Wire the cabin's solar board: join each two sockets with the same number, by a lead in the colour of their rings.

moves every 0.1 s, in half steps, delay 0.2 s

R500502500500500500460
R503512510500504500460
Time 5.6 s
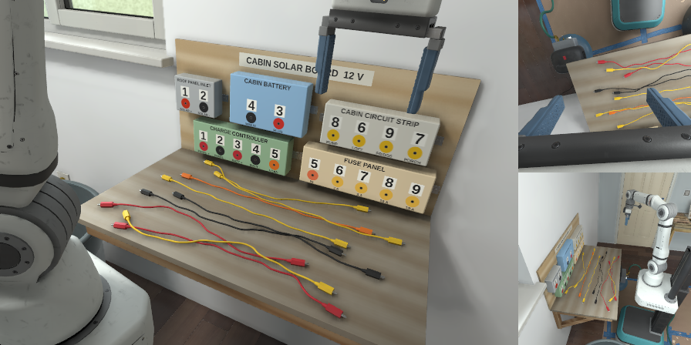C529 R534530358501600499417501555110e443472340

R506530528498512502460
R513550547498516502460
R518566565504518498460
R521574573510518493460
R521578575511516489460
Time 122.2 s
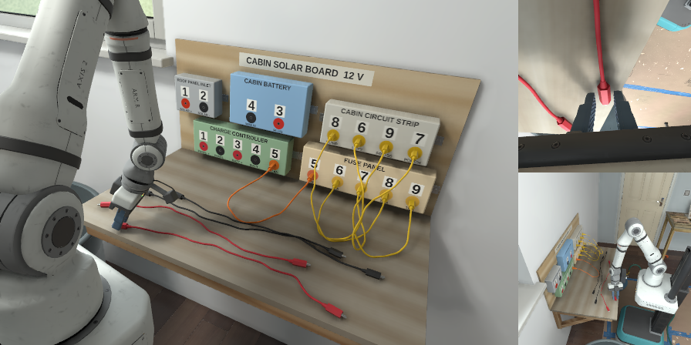C529 R418634420458591504489500401023e439491397

R500500500
R500500500500500500476
hold
hold
R500502500
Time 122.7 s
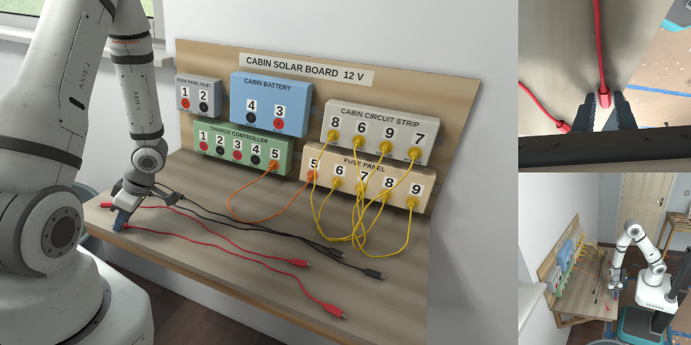C529 R418635420458591504489500401023e439492398

hold
hold
R500500500500502500500
R500490502500514500500
R502478504500526500500
R509466511500534500500
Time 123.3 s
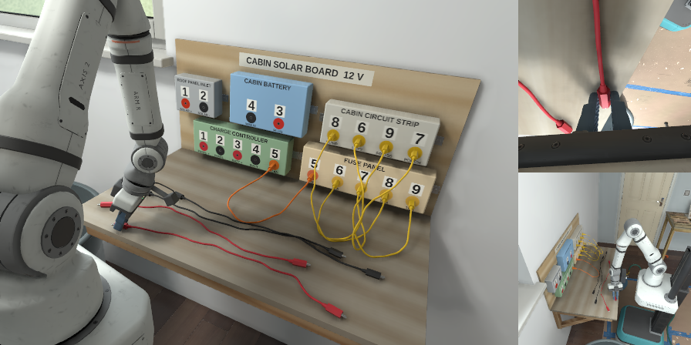C529 R418635420458590505489500401014e439492397

R517460523500536500500
R528456534500538500500
R537454542500538500500
R543456547500538500500
R545460553500536498500
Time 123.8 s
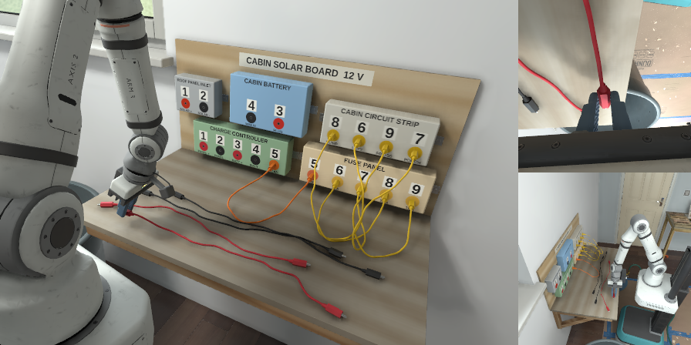C529 R421626424461590517460500408014e438485387

R552466559500536498500
R556474563500538500500
R558482566500538500500
R560488568500538500500
R563494570500538500500
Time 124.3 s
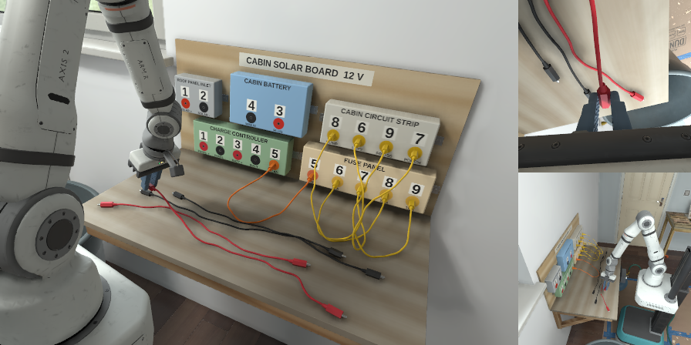C529 R434615439469591529431500428014e439481380

R565498572500538500500
R565502572500538500500
R565504572500538498500
R565506570500538498500
R562510568500538500500
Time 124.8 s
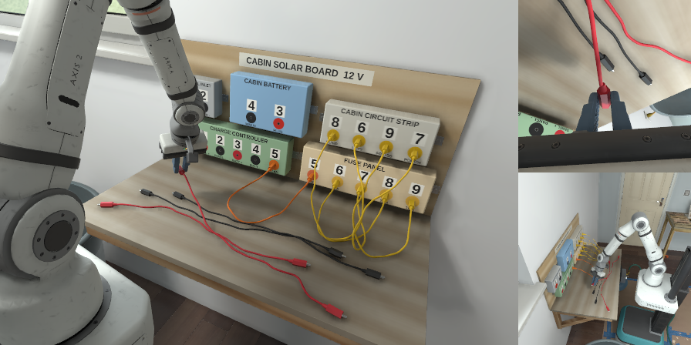C529 R450613459481591537410499456014e444485386

R560512568500536500500
R560514566500536498500
R556514563502538498500
R552516559502540500500
R548518555500538500500
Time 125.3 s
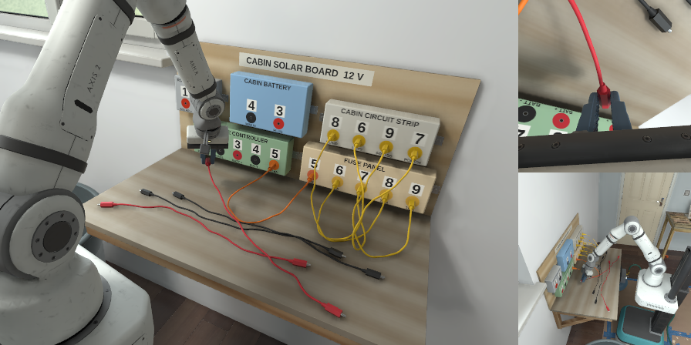C529 R467616478495591541401500489014e449493396

R543520549500538500500
R537520542500538500500
R528518534500538500500
R519514523500534500500
R513510513500526500500
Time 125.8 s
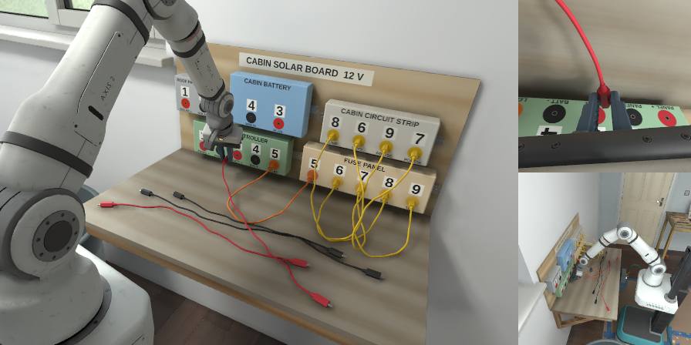C529 R479620492509591540403500523014e452502406

R506504506502516498500
R502502502
hold
hold
hold
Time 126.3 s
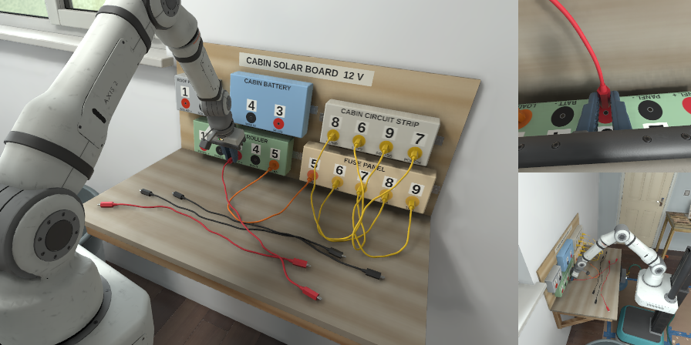C529 R482622496518591538409500542014e451506409

hold
R504500506500502500500
R507500514
R509500517
R509502517
R509500519
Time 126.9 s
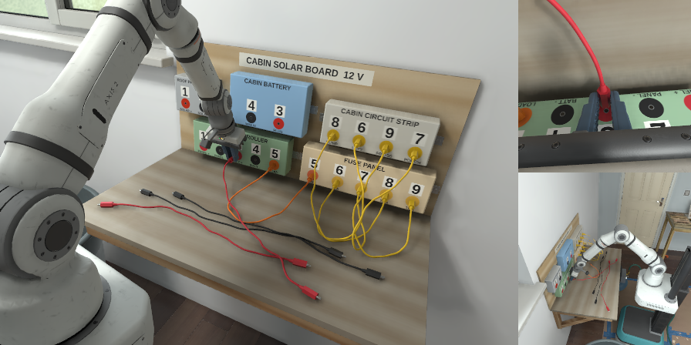C529 R483622497518591538410500543014e451506410

R514500529
R518504535
R514504531
R514502531
R512502527508502497500
